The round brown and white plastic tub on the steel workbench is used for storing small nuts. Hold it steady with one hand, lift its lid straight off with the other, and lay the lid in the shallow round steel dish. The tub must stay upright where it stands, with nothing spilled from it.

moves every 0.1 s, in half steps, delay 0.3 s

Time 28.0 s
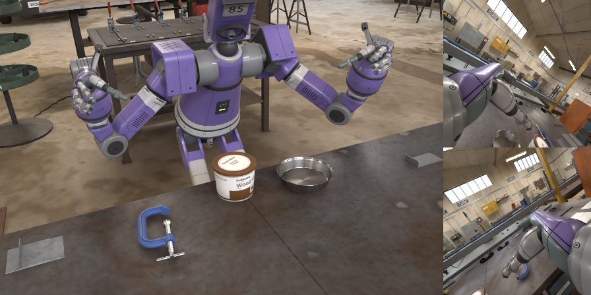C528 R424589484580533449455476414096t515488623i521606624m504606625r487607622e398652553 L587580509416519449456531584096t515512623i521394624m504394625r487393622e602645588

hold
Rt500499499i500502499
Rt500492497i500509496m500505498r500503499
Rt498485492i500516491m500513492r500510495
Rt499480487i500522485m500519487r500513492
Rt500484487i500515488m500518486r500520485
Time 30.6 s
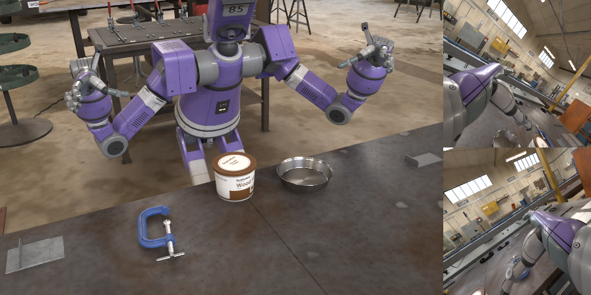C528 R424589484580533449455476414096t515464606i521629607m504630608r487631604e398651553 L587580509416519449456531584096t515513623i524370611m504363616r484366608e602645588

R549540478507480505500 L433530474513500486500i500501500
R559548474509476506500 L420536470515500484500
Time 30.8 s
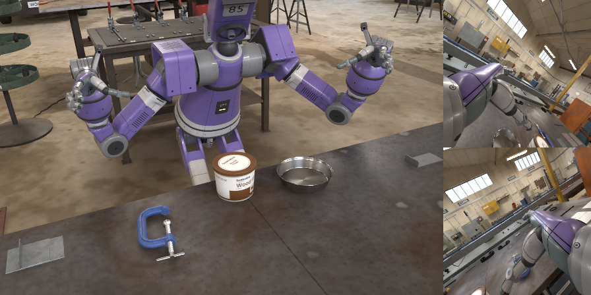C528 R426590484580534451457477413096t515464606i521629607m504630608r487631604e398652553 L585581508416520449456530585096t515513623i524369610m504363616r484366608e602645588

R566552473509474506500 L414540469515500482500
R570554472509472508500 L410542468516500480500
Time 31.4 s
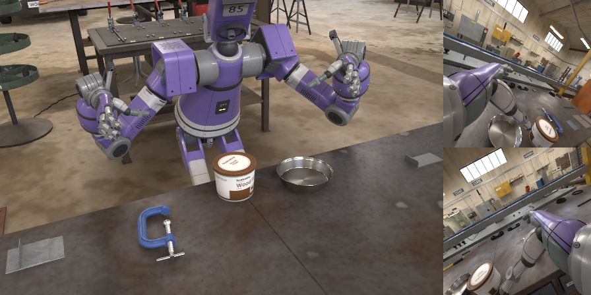C528 R445605477587543476482483403096t515464606i521629607m504630608r487631604e400653552 L562593499422542454461524589096t515512623i524370610m504363616r484366608e601644583

R570554470509472508500 L411542466516500480500
R570554470511474508500 L411542466516500480500
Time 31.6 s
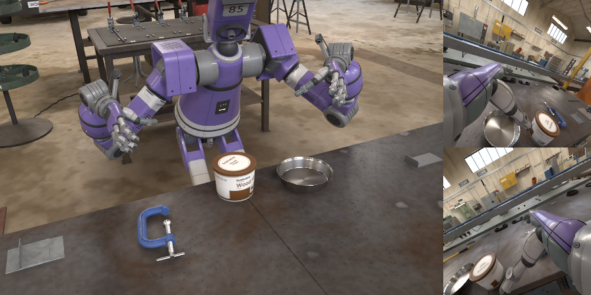C528 R452611475587547487492487401096t515464606i521629607m504630608r487631604e400652550 L552597496425550456462522590096t515512623i524370610m504363616r484366608e599643577

R568552471509474508500e516488456 L412540468515500482500
R561548474507476505500 L420536472515500484500
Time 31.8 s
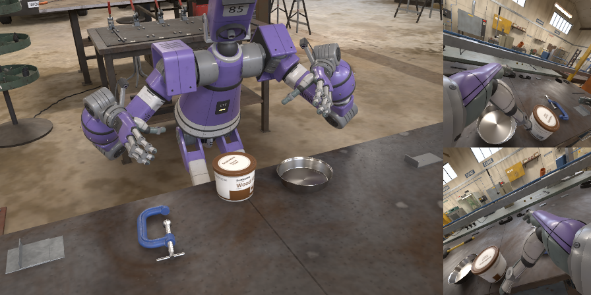C528 R460617472587549498503490401096t515464606i521629607m504630608r487631604e400651547 L543602492429557460463518591096t515512623i524370610m504363616r484366608e597641571

R550540478507482505500 L433530474513500486500
R537526484505488505500 L452522482508500489500
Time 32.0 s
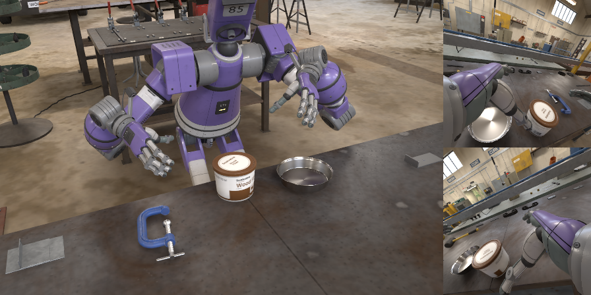C528 R467622469585552509513495401096t515464606i521629607m504630608r487631604e400649543 L533607489433565463464515592096t515512623i524370610m504363616r484366608e592639564

R524516490502492502500 L471514491505500493500
R513508494 L485508495
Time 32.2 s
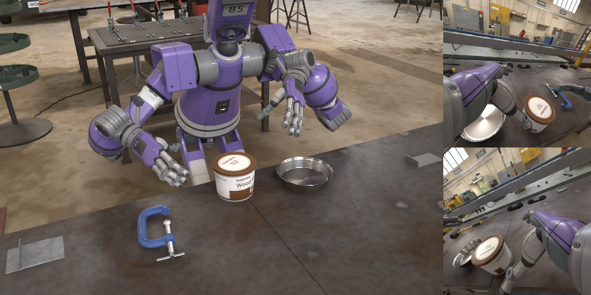C528 R473628467583553518522498403096t515464606i521629607m504630608r487631604e402648539 L525611486437570467465512593096t515512623i524370610m504363616r484366608e587637558

R505504497500500500500
hold
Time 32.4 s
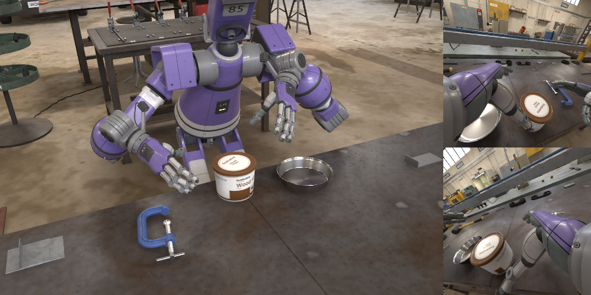C528 R477630466581554522526500404096t515464606i521629607m504630608r487631604e404647535 L521613484439573469466511593096t515512623i524370610m504363616r484366608e584636555

hold
R502500500m500499500r500499501 L498500500
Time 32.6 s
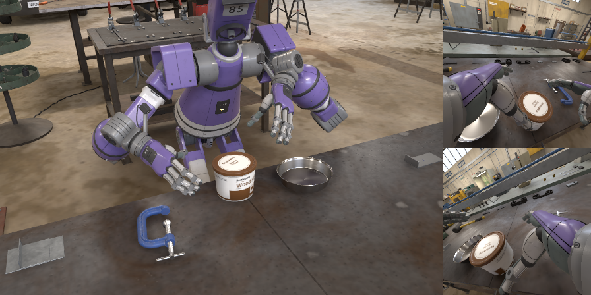C528 R478631465581554523527500404096t515464606i521629607m504630608r487631604e405647534 L520614483440574470466510593096t515512623i524370610m504363616r484366608e583635553

R515510505505500493500t500504505i500495505m500495505r500495505 L487508496
R533524510509500485500 L471516491
R550538517512500480500m500495504r500495504 L456524486e488492488
